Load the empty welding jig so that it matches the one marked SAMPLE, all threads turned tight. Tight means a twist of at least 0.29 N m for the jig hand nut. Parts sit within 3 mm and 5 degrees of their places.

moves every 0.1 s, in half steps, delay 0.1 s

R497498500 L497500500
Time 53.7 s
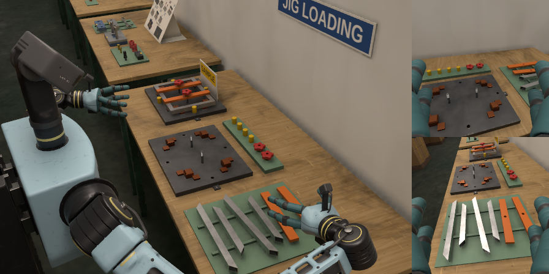C532 R549672444468528591595511530112t519434631i519566631m481566631r481434631e497676368 L425663570599512510510500400112t519566631i519434631m481434631r481566631e348699506

B502503501
B506512503
B512524507
B518536510
B522546513
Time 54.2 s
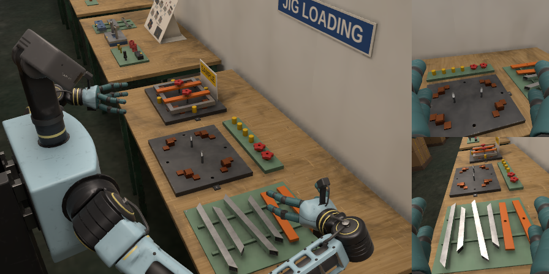C532 R548671452467527590594511531112t519434631i519566631m481566631r481434631e497676374 L423662577599512511511500401112t519566631i519434631m481434631r481566631e347699511

B525552514
B527556515
B528557516
B527555516
B525550514
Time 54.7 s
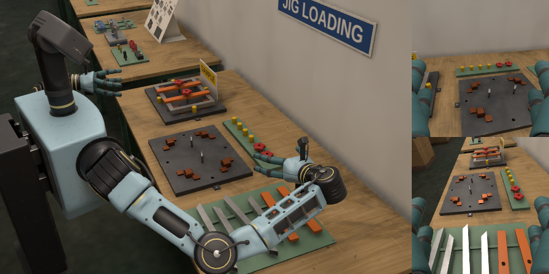C532 R544672494462528588592511537112t519434631i519566631m481566631r481434631e498676410 L412663611598512517517499401112t519566631i519434631m481434631r481566631e341699538

B521543512
B516533509
B511522506
B505510503
hold
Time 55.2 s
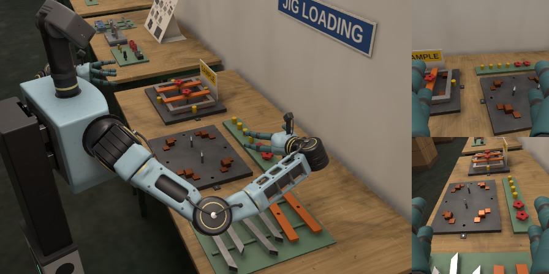C532 R540671520459528587591511540112t519434631i519566631m481566631r481434631e497676437 L404663632597512520520499402112t519566631i519434631m481434631r481566631e335699558

hold
hold
R498500504
hold
hold
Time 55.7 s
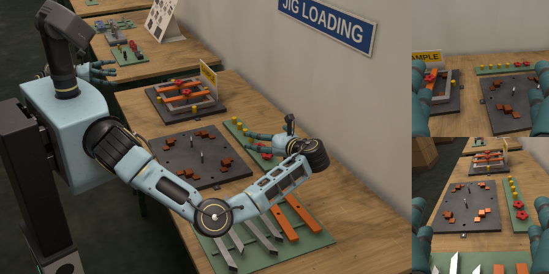C532 R540672519459528587591511540112t519434631i519566631m481566631r481434631e497676438 L404663631597512520520499402112t519566631i519434631m481434631r481566631e335699559

hold
hold
R510502510500506500500t500511500i500490500m500490500r500510500
R526506526499516498500t500512500i500488500m500488500r500512500
R552514549496530498500t500511500i500489500m500489500r500511500
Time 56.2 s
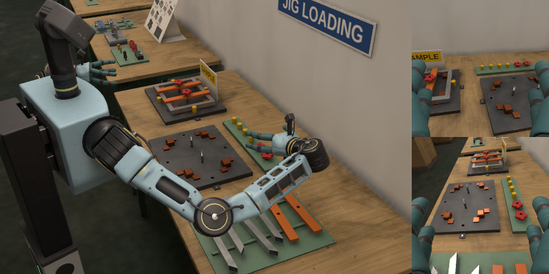C532 R541672520460528587592511538104t519440632i519561632m481561632r481439632e497676438 L404663631597512520520500402112t519566631i519434631m481434631r481566631e335699559

R574520565495546496500t500511499i500490499m500490499r500510499
R594526575492558496500t500511500i500489500m500489500r500511500
R605530574492566496500t500511500i500489500m500489500r500511500
R611532565490572497500t500512500i500489500m500489500r500512500
R611532555490576497500t500511500i500489500m500489500r500511500
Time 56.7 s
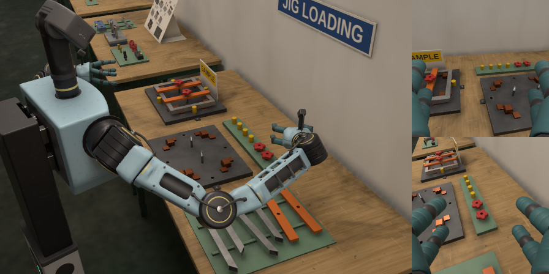C532 R561677535495533594599511502070t519458631i519544631m481544631r481456631e499676445 L404663631597512520520499402112t519566631i519434631m481434631r481566631e335699559

R606534537489578498500t500512500i500489500m500489500r500511500
R598532523489578498500t500512500i500489500m500489500r500512500
R586532507489578498500t500510500i500488500m500488500r500512500e501502514
R574532493490578500500i500489500m500489500r500510500e497510520
R558532478491578501500t500503500i500494500m500494500e492520523
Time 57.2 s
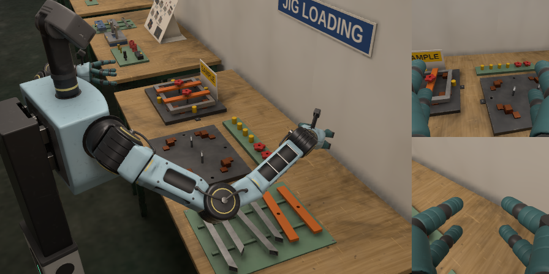C532 R585686541545542579585508447037t519475631i519528632m481528632r481472632e501676450 L404663631597512520520499402112t519566631i519434631m481434631r481566631e335699559

R544530468491578501500t500503499i500497499m500497499r500504499
R528526463494568502500t500501500i500498500m500498500
R514522461494558502500r500501500
R503516466495550504500i500499500m500499500e511482495
R494516467495548504500e540422464
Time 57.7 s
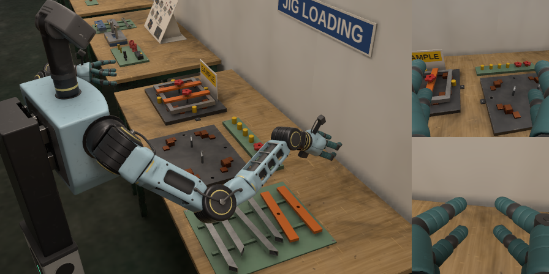C532 R593692533576547545548506413029t519478631i519523631m481523631r481477631e498681455 L404663632597512520520499402112t519566631i519434631m481434631r481566631e334699559

R488520457495548504500e553386454
R486526443496548505500e542398470
R476530436497552507500e527428490
R457530430497560510500e517456503
R435532426498570511500e508480511
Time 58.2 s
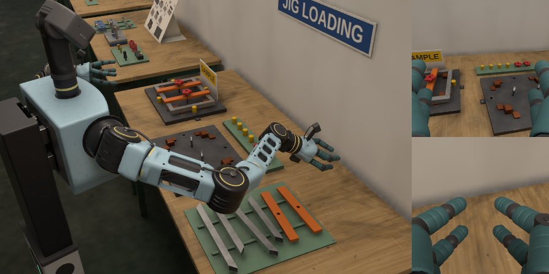C532 R590697523585550514513505401029t519478631i519523631m481523631r481477631e506663449 L404663631597512520520499402112t519566631i519434631m481434631r481566631e335699559

R415532423497574512500e505490514
R397534426499574513500e508486521
R385534430499572513500e510478520
R377532436499570513500e512470526
R369530442499568513500e511468529
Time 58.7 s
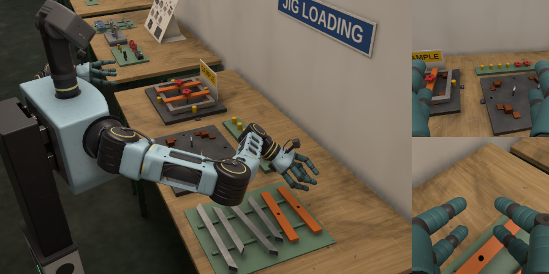C532 R570705506577557470460504408029t519478631i519523631m481523631r481477631e508658450 L404663632597512520520499402112t519566631i519434631m481434631r481566631e335699559

R365528449501564512500e511468532
R362528456501562512500e509472533
R363526463503558510500e507476534
R367528470503554510500e506480535
R382534477501548509500e505484534
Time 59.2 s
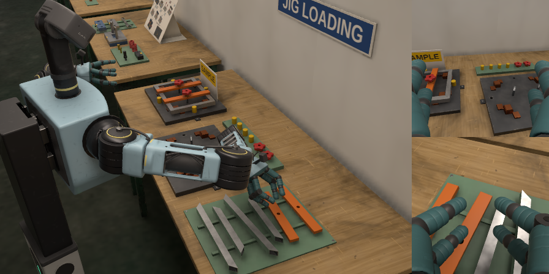C532 R540712495552562441424503435029t519478631i519523631m481523631r481477631e510652455 L404663632597512520520499402112t519566631i519434631m481434631r481566631e335699559

R409544484500536507500e504486539
R440548492500524507500e502492533
R468544496e500500527
R484532499e500500520
R494518499
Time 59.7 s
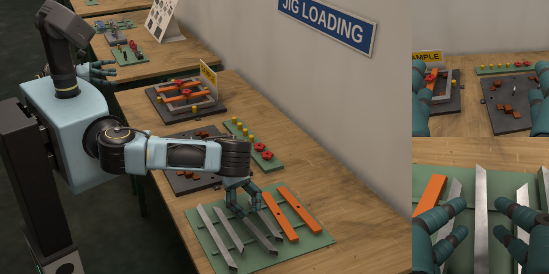C532 R525721492537564432412501453029t519478631i519523631m481523631r481477631e511649462 L404663632597512520520499402112t519566631i519434631m481434631r481566631e335699559

hold
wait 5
R498500497
hold
hold
hold
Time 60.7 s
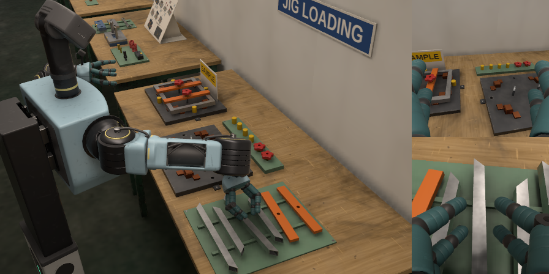C532 R524722492536564432412500453029t519478631i519523631m481523631r481477631e511649463 L404663632597512520520499402112t519566631i519434631m481434631r481566631e335699559

R500506500
R500514503
R501524504
R501528504
R501528502
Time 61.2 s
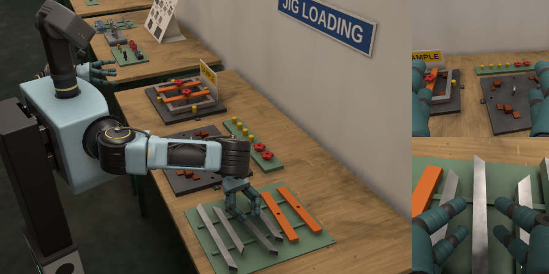C532 R524725493536564432412500453029t519478631i519523631m481523631r481477631e510650464 L404663632597512520520499402112t519566631i519434631m481434631r481566631e335699559

R500524500
R499520498502500499500
R499514498
R499508498
hold
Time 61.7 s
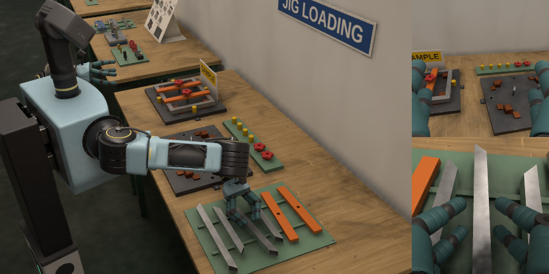C532 R525730493536564432412500453029t519478631i519523631m481523631r481477631e510653466 L404663632597512520520499402112t519566631i519434631m481434631r481566631e335699559

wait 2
Rm500493501r500507501
Rm500492500r500508500
Rm500492499r500509499
Rm500490498r500510498
Rm500490498r500510498
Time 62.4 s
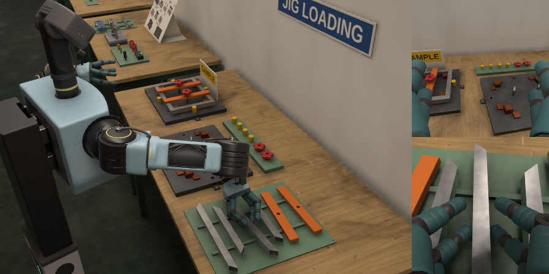C532 R525730493536564433412500453029t519478631i519523631m481518632r481484632e510653466 L404663632597512520520499402112t519566631i519434631m481434631r481566631e335699559

Rr500510497
Rm500490497
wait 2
R499488498
R499472498
R499444498e506466491
R500422500500498500500e507444493
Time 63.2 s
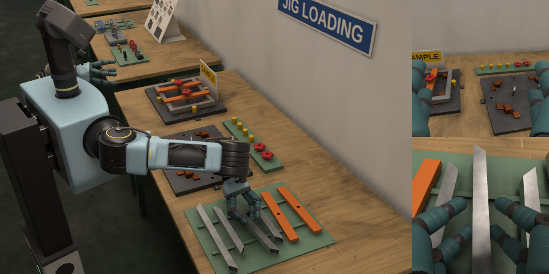C532 R525728493536564433412500453029t519478631i519523631m481517632r481485632e510652465 L404663632597512520520499402112t519566631i519434631m481434631r481566631e335699559

R508410511500492500500e505440494
R521414529498482501500e504446505
R542438558498466501500
R559464586499450498500
R568482611499436498500
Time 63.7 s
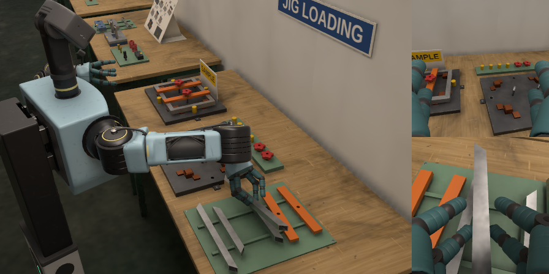C532 R530711500545565438419500441029t519478631i519523631m481517632r481485632e511641465 L404663631597512520520499402112t519566631i519434631m481434631r481566631e335699559

R567492627500428500500
R558494636502424499500
R546496639502422499500
R531498643502420499500
R518498645502418499500
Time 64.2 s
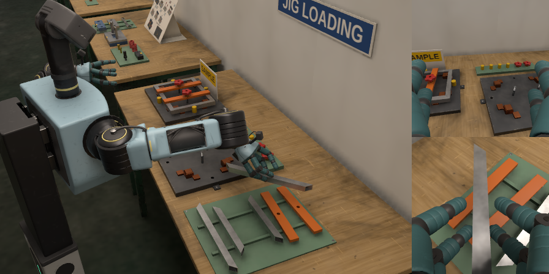C532 R544710529570564469461499408029t519478631i519523631m481517632r481485632e509639477 L404663632597512520520499402112t519566631i519434631m481434631r481566631e334699559

R501498645504416499500
R484496642504416499500
R465498633503418500500
R449498628503418500500
R432498621503416500500
